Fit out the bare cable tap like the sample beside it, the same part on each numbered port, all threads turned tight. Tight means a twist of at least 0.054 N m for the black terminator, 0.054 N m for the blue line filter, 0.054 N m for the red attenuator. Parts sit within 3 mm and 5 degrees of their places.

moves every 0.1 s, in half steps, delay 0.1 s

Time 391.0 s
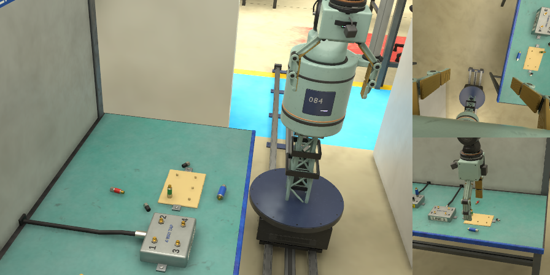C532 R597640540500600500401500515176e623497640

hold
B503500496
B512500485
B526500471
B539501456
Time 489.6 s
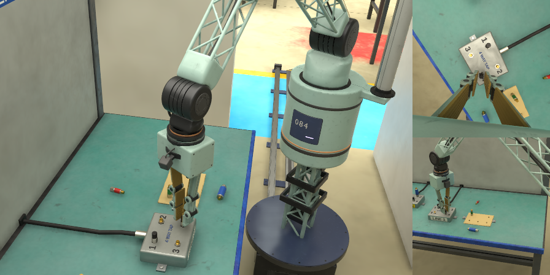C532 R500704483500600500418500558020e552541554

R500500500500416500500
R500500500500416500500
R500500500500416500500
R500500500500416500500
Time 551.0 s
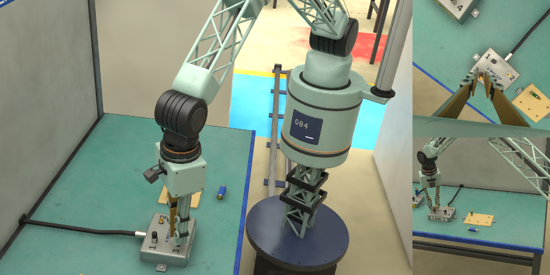C532 R498704465500600500445500584021e552552545

R500500500500414500500
R500500500500414500500
R500500500500414500500
R500500500500414500500
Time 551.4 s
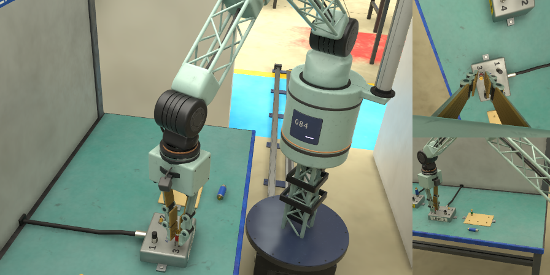C532 R498704465500600500407500536021e552552545

R500502500500414500500
R500500500500414500500
R500498500500414500500
R500500500500416500500
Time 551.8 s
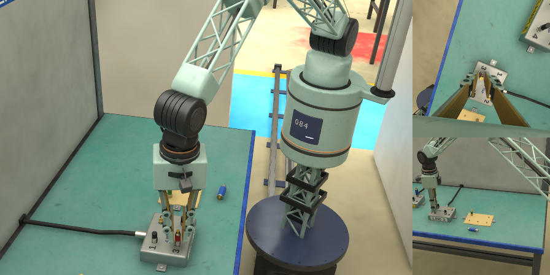C532 R498704465500600500403500475021e552552545

R500500500500416500500
R500500500500414500500
R500500500500414500500
R500500500500414500500
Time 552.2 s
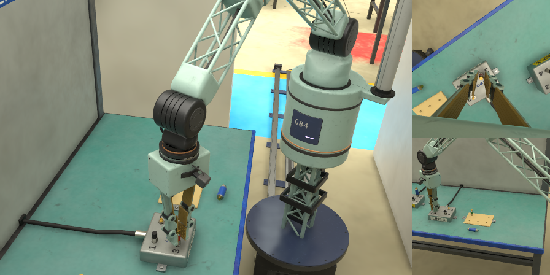C532 R498704465500600500430500429021e552552545

R500500500500414500500
R500500500500414500500
R500500500500414500500
R500500500500414500500
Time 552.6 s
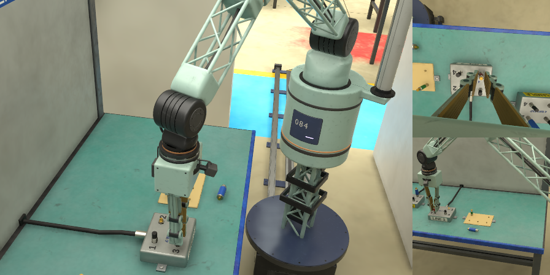C532 R498704465500600500493500400021e552552545

R500500500500420500500
R500500500500450500500
R500500500500480500500
hold
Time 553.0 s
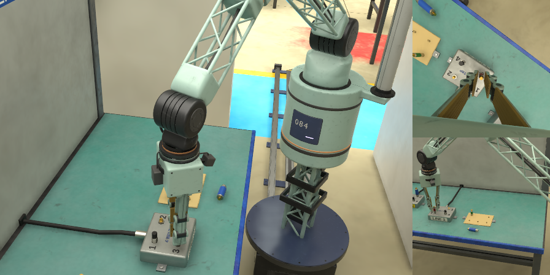C532 R497704465500600501531500405021e552552545

hold
R500500500500502500479
hold
hold
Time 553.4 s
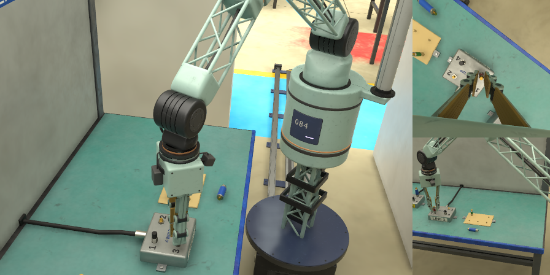C532 R498704465500600501530500405013e552552545

hold
R500500500500506500500
R500500500500532500500
R500500500500562500500
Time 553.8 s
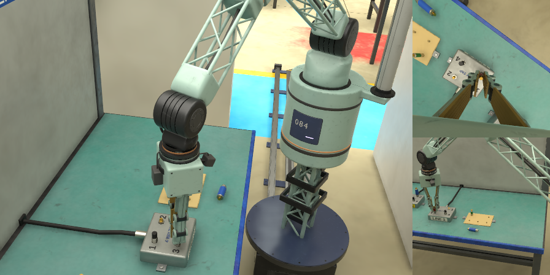C532 R498704465500600501522501402013e552552545

R500500500500580500500
R500500500500582500500
R500500500500582500500
R500500500500582500500
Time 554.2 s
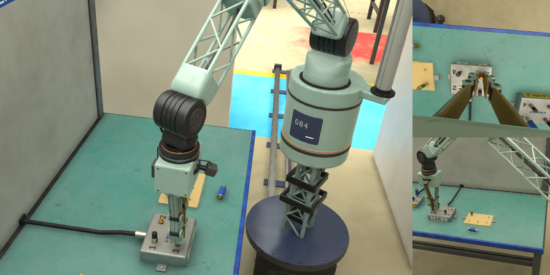C532 R498704465500600500472500404013e552552545

R500500500500582500500
R500500500500580500500
R500500500500580500500
R500500500500582500500
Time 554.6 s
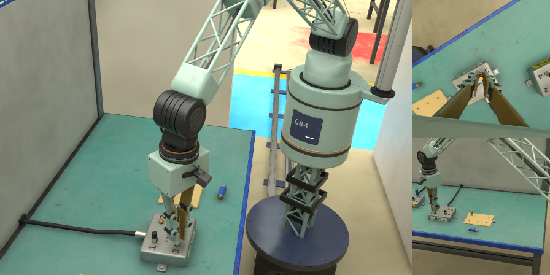C532 R498704465500600500423500436013e552552545

R500500500500582500500
R500500500500582500500
R500500500500582500500
R500500500502582501500
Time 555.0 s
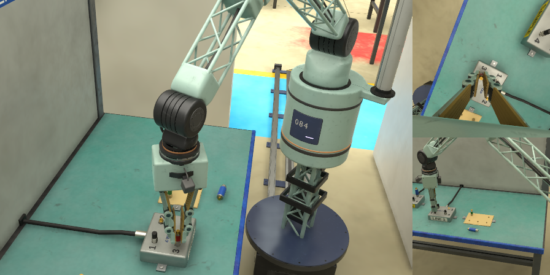C532 R498704465500600500400500498013e552552545

R500500500502582501500
R500500500500582500500
R500500500498580499500
R500500500500582500500
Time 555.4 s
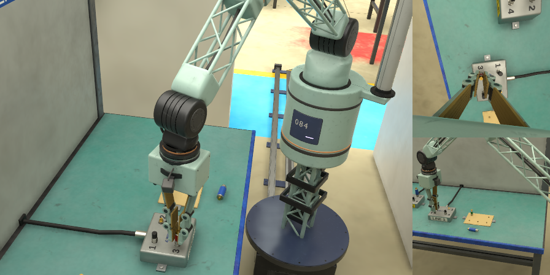C532 R498704465500600500415500553013e552552545

R500500500500582500500
R499500497500576500500
R498500499500550500500
R500500500
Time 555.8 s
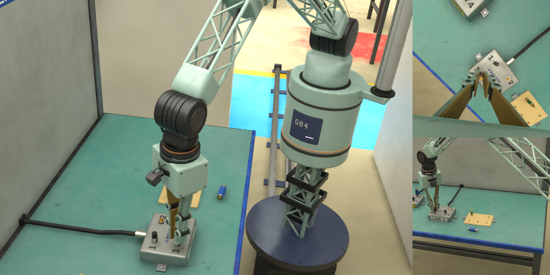C532 R498704465500600500452500587013e552552545

hold
hold
R500500500500500500510
hold
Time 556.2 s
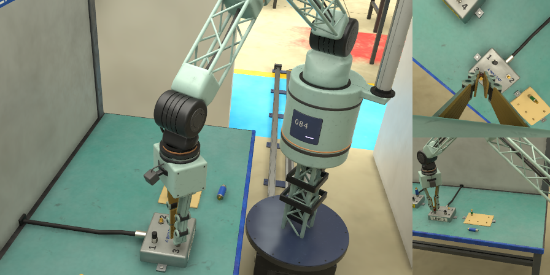C532 R498704465500600500453500588013e552552545

hold
hold
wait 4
R500476500500500500512
R502454505500498500500
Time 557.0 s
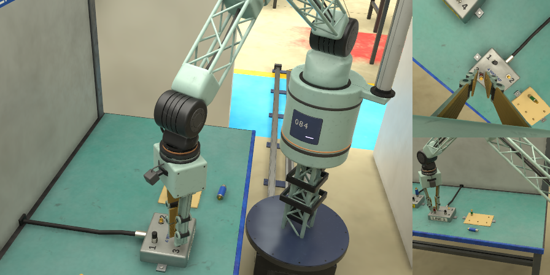C532 R498704465500600500453500588023e552551546

R515440529505490498500
R527450554512480496500
R532464571519474494500
R538476579522472491500
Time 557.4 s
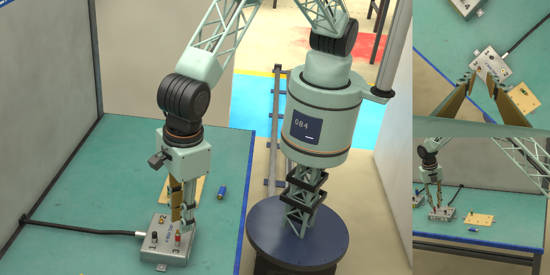C532 R501693472501600504445497583035e556542550

R538490579526472488500
R538498579526472486500
R537504577526472486500
R537506577527472484500
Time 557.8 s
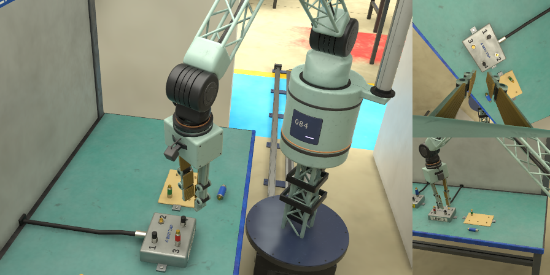C532 R509691488505598520429490570035e558539552

R537508575529474485500
R537512575529474483500
R535516574528474482500
R534520571528476480500
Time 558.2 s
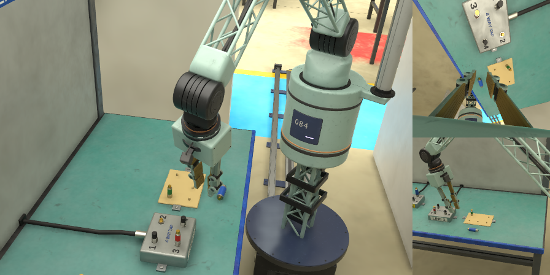C532 R516693503510592537416488553035e558541550

R534524571528478480500
R533530569528478480500
R532534566527478478500
R529540561527480478500
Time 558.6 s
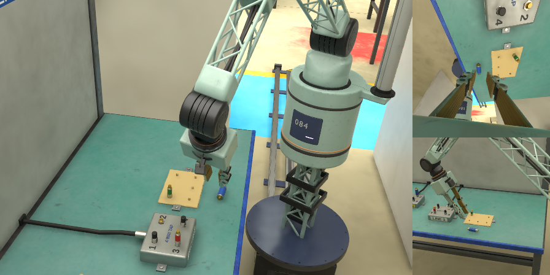C532 R523697518514583554407492537035e557548545

R524546551526484482500
R520548539521488484500
R512540521514492490500
R504528512
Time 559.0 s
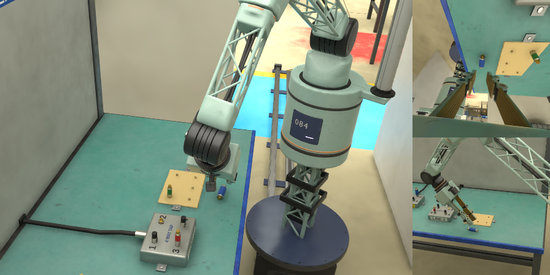C532 R528706527517572567403500526035e555559538

R501512503503500499500
hold
hold
hold
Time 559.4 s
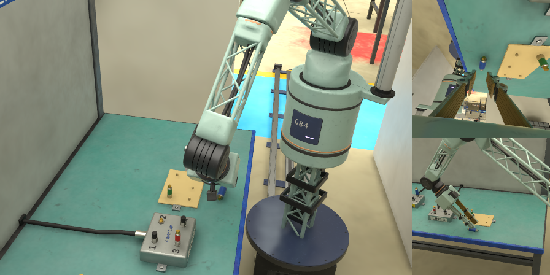C532 R528709528518570569403500525035e554561537

R500508500
R500516500
R500526500
R500530500
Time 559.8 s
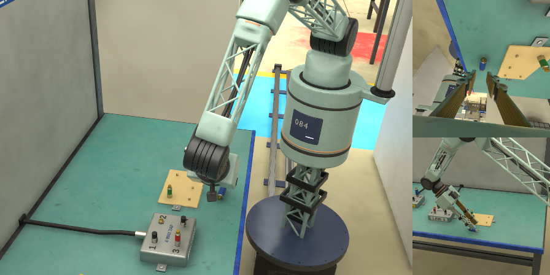C532 R528711528518571569403500525035e554563536

R500530500
R500524500
R500514500
R500508500
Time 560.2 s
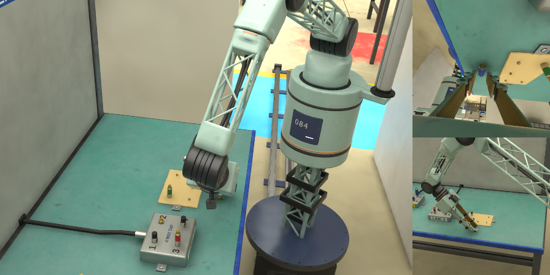C532 R528716528518570569403500525035e553567535

R500504500
hold
hold
hold
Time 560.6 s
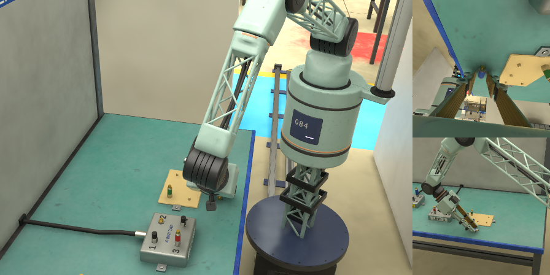C532 R528717528518571569403500525035e553567535

R500500500500500500465
hold
hold
hold
hold
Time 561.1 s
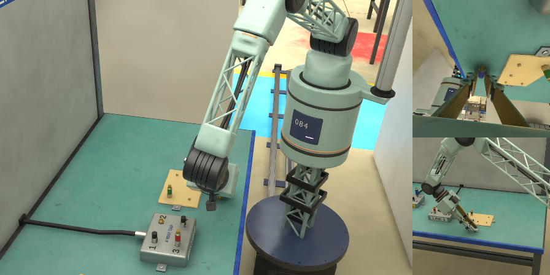C532 R528717527518571569403500525020e553567535

hold
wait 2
R497480497495498496500
R490462492490498492500
R480454484482498485500
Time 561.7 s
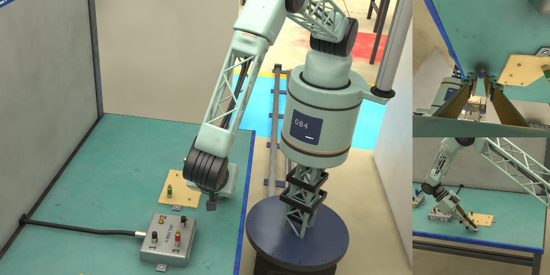C532 R527715527518571568403502524020e553564537

R472462477476498477500
R467472473472496471500
R467478473470494472500
R465482473469492474500
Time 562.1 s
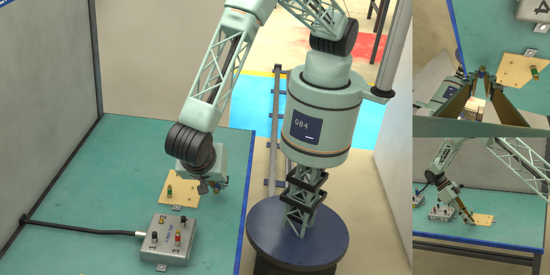C532 R522707523528578556404521519020e546558545

R467484473470492477500
R467486473468492478500
R467488473468490478500
R467488473467488480500
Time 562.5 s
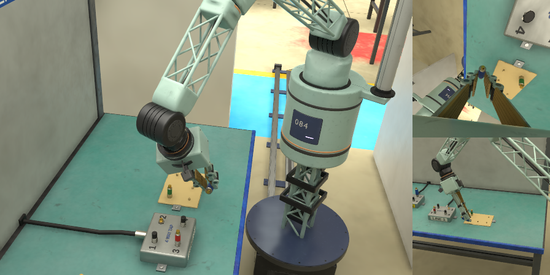C532 R515704517539583541408540506020e539556552

R467490473466488482500
R469490474466488484500
R467492473463490485500
R467492473463488485500
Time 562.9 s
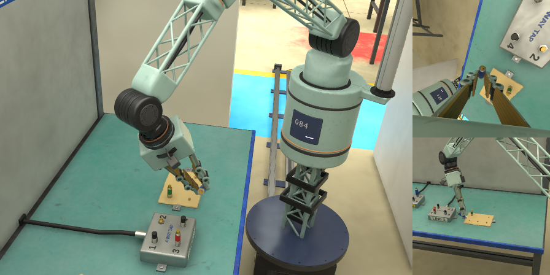C532 R509702512547585525415551487020e532556558

R467492473464488487500
R469494474464488489500
R469494474463488491500
R467496473463486491500
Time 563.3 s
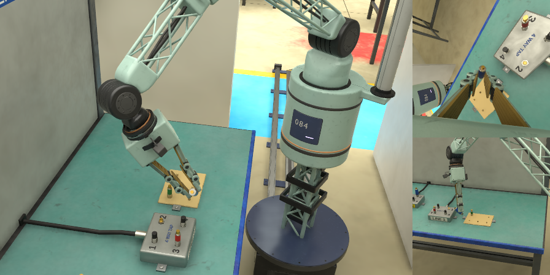C532 R502701506553585509422552466020e526558564

R470496472462486493500
R470498472462486495500
R469496474462488495500
R467498473463488497500
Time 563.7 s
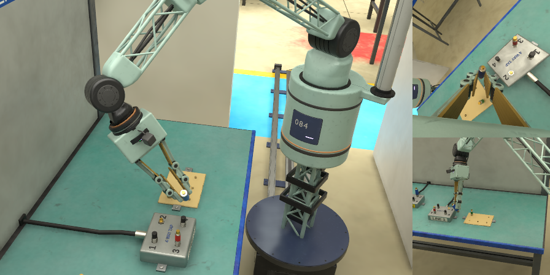C532 R496699500557582493429544445020e520560568

R470500472462488499500
R471500473461488501500
R470500472461488503500
R470502472461488503500
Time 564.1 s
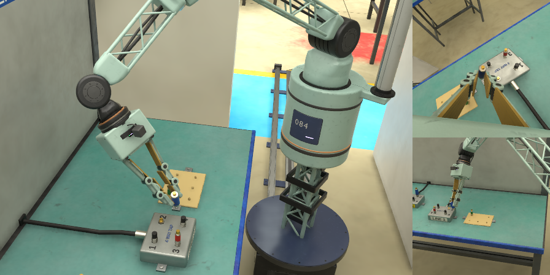C532 R489699495559578478436528428020e514563572

R470502472463488504500
R473504475466490505500
R480504480473494505500
R488506487482496504500
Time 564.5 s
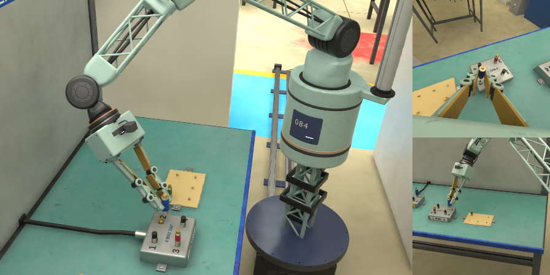C532 R483700489559573465442507418020e510568575

R492506493489498502500
hold
hold
hold
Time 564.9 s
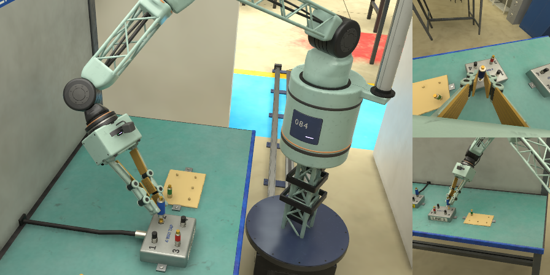C532 R482700488559571460444500417020e509568575

R500504500
R500510500
R500510500
R500508500
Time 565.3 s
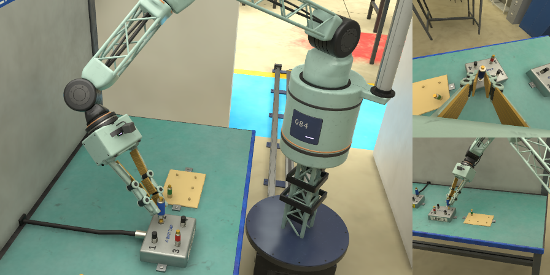C532 R482701488558571460443500418020e509569575

R499506502
R500508500
R500508500
R500508500
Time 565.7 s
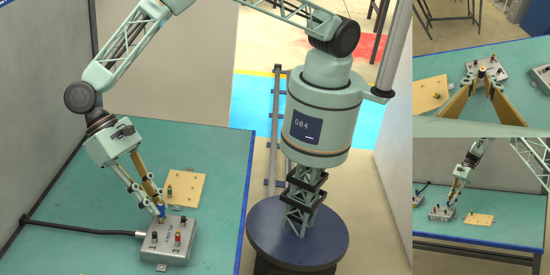C532 R482703488558571460443500418020e508570575

R500506500
hold
hold
R500502500500500500510
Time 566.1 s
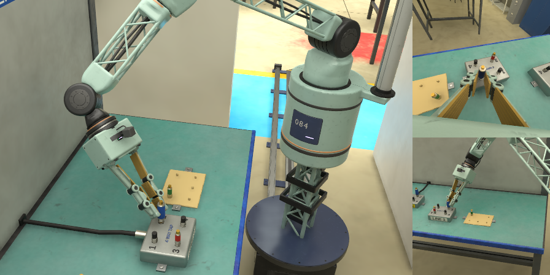C532 R482704488559571460444500417020e508571575

R500502500500500500509
hold
hold
R501498498502500505500
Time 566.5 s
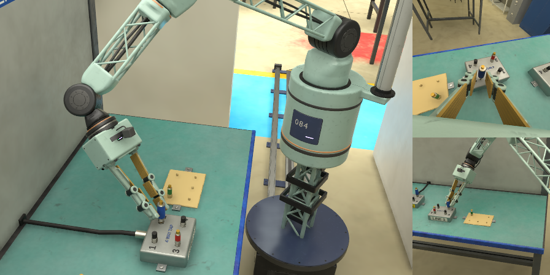C532 R482704488559571460444500417029e508571575

R503496499509500512500
R505492498514500520500
R504490495520500528500
R506492496524500534500
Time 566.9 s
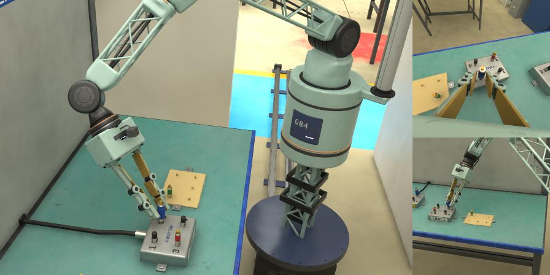C532 R482703488552578465443500418029e514563572

R508490494525500537500
R508490494525500537500
R508492494525500537500
R508492494527500537500
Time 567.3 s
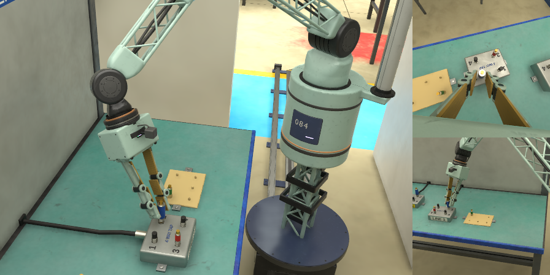C532 R484702487532592478443500418029e528551567

R508492494527498537500
R506492494524498534500
R506496494521500531500
R506498496515500522500
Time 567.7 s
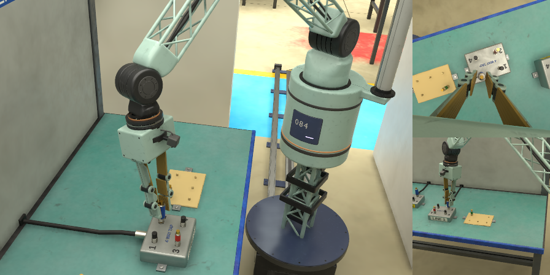C532 R485700486512599492443500418029e539545562

R504498495511500517500
hold
hold
hold
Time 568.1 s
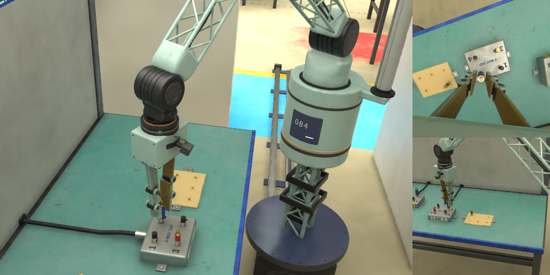C532 R486700485500600500443500418029e545543558

R500500500502514501471
R502500501502534501500
R500500500500558500500
R500500500500574500500
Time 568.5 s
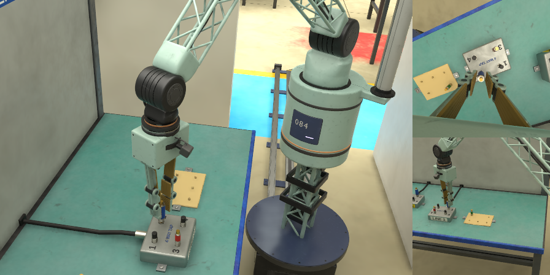C532 R486700485500600501431500428024e545543557

R500500500500582500500
R500500500500584500500
R500500500500584500500
R500500500500584500500
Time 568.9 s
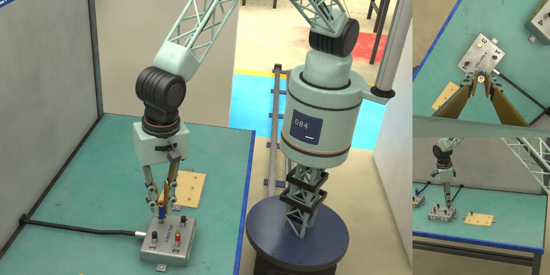C532 R486700485500600500402500479020e545544557

R500500500500584500500
R500500500500584500500
R500500500500584500500
R500500500500584500500
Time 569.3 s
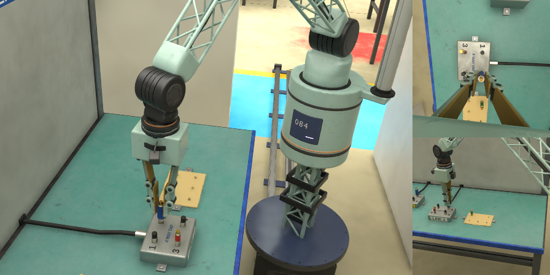C532 R486700485500600500408500538020e545544557

R500500500500584500500
R500500500500584500500
R500500500500584500500
R500500500500584500500
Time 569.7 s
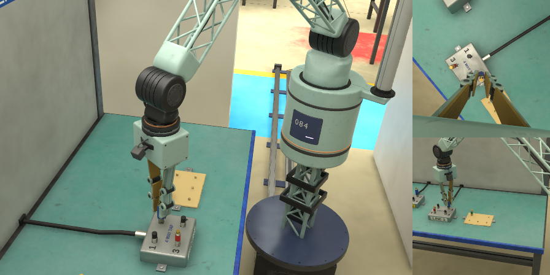C532 R486700485500600500446500584020e545544557

R500500500500584500500
R500500500500582500500
R500500500500584500500
R500500500500584500500
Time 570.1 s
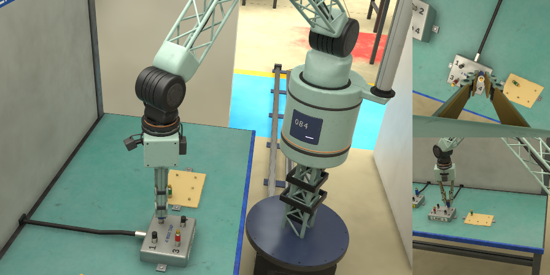C532 R486700485500600500504500600020e545544557

R500500500500584500500
R500500500500584500500
R500500500500584500500
R500500500500584500500
